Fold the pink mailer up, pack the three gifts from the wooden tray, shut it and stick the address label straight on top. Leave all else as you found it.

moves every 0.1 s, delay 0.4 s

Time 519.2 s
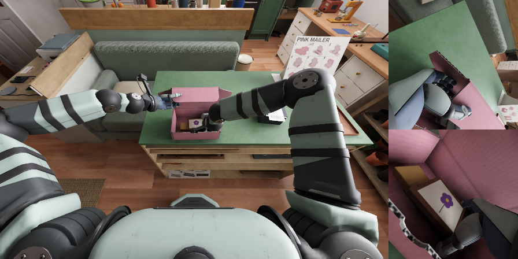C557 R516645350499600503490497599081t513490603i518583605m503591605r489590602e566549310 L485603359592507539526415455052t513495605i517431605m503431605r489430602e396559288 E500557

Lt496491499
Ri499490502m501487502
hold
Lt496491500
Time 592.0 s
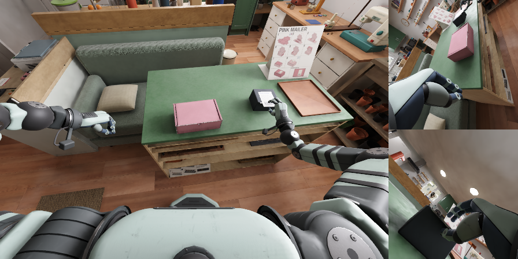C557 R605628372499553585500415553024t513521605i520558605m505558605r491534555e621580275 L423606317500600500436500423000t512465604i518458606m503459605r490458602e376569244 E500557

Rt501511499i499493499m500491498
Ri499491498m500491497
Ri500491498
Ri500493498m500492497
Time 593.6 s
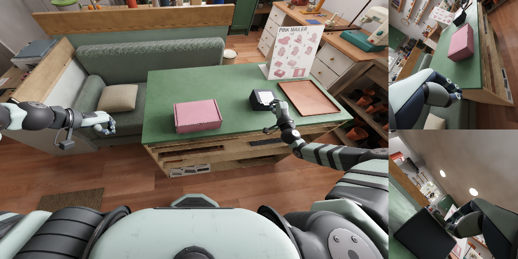C557 R605626372500553585500415553000t513533604i516540603m506542603r491534555e621578275 L423606317500600500436500423000t512465604i518458606m503459605r490458602e376569243 E500557

R500452498492500500500t500512494i500492498m499493496
R500455498492499500500
R500471498
R500489498497500500500
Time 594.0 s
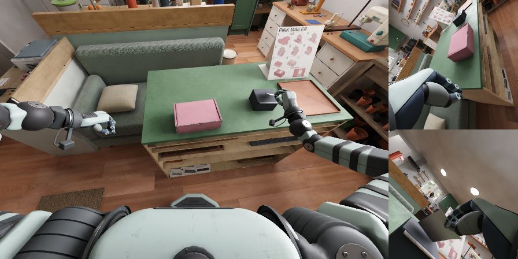C557 R605610372500557582500418557000t514538604i518548604m505545603r491534555e626571266 L423606317500600500436500423000t512465604i518458606m503459605r490458602e376570244 E500557

hold
hold
R473500499500499500500 L516501513500505500500
R447500499499497499500e494490522 L531503527500510500500
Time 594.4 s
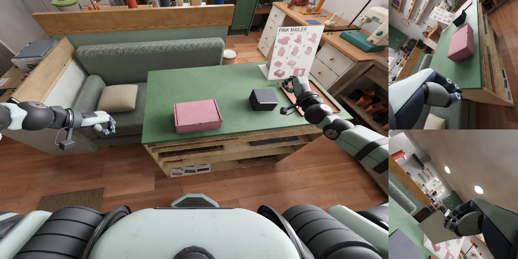C557 R605596372499564577500423564000t513536604i519545605m505544602r491534555e629568255 L423606317500600500436500423000t512465604i518458606m503459605r490458602e376569244 E500557

R433501501499497499500 L538505535500513500500
R434501501499497500500 L539505536500513500500
R433499499499497500500 L540504535501513500500
R434498498499497500500 L540504533501513499500
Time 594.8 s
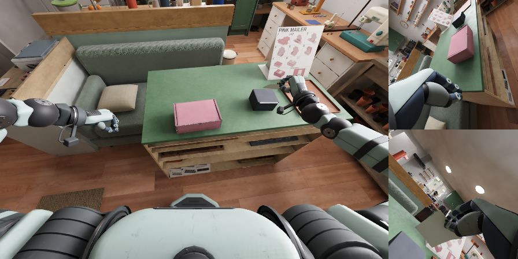C557 R597595372498564576499424564000t513536604i519545605m505544602r491534555e629567256 L428606321500600500433500426000t512465604i518458606m503459605r490458602e377567246 E500557

R434499498499497500500 L539504533501513499500
R434499499498496500500e470486541 L539504534501513499500
R434500500498496500500e464490541 L539504534501513499500
R434499499499497500500e461493540 L540504534501513500500
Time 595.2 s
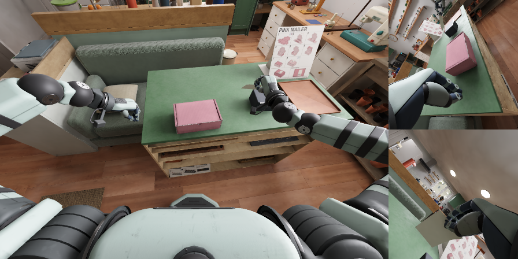C557 R570596372496566575496425566000t513536604i519545605m505544602r491534555e623561269 L444608335499600499420499440000t512465604i518458606m503459605r490458602e384549263 E500557

R434499499499497499500e460500538 L540504534501513500500
R435499499499497499500e459510536 L539504534500513500500
R435499499498497500500e458521534 L539504533500513499500
R439499498498497500500e459526529 L539503533501512499500
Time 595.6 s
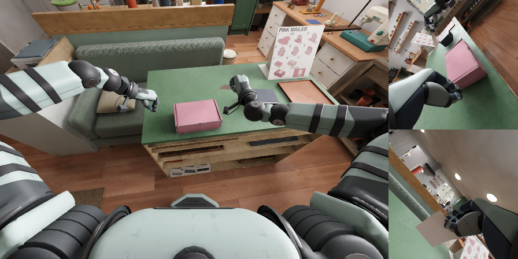C557 R542596372492568573493426567000t513536604i519545605m505544602r491534555e611555286 L460611350500600499410500456000t512465604i518458606m503459605r490458602e398543282 E500557

R462499498499498500500 L538504533501512500500
R486499498 L536504531501511500500
L525501519501508500500
L510499506
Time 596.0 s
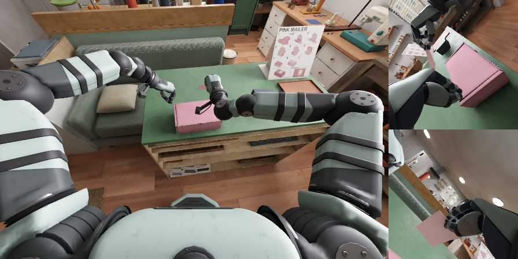C557 R515596372489569571490428568000t513536604i519545605m505544602r491534555e594558301 L477613364500600499403500474000t512465604i518458606m503459605r490458602e418544298 E500557

R500498498
hold
L498499499
hold
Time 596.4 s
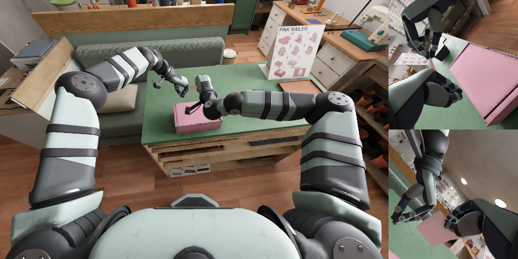C557 R508596371488570571489428569000t513536604i519545605m505544602r491534555e586562305 L488614375500600500401500488000t512465604i518458606m503459605r490458602e439551307 E500557

L501500499
R501499500
hold
hold
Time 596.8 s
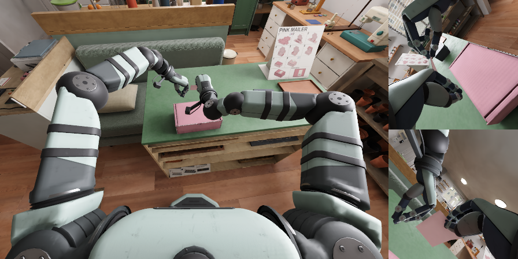C557 R508596371488569571489428569000t513536604i519545605m505544602r491534555e587562305 L489614375500600500401500487000t512465604i518458606m503459605r490458602e440551308 E500557

hold
hold
R501509490500497500500 L499499498
R502519481500495500500 L498499497
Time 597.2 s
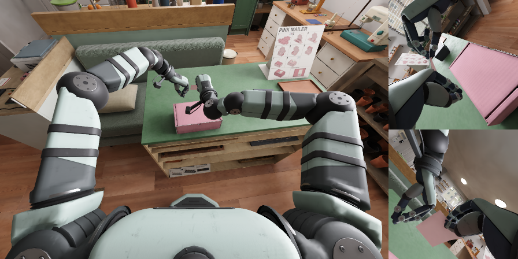C557 R508596372488569571489428569000t513536604i519545605m505544602r491534555e587562305 L489614375500600500401500487000t512465604i518458606m503459605r490458602e440551308 E500557

R503523477500494500500 L498499497
R502521479500495500500
R503519484500497500500
R503517488
R502514489
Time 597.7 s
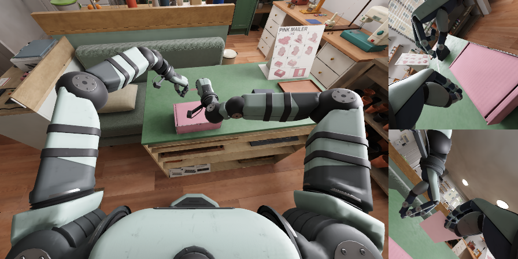C557 R509600368486570570486428568000t513536604i519545605m505544602r491534555e587558304 L488614375500600500401500487000t512465604i518458606m503459605r490458602e440551308 E500557

R502512487
R502512486
R502511487
R501507491
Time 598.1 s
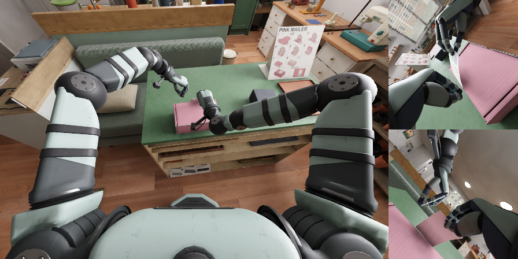C557 R510608362482570570483428567000t513536604i519545605m505544602r491534555e581548304 L488614375500600500401500487000t512465604i518458606m503459605r490458602e439551308 E500557

hold
hold
hold
R501500499
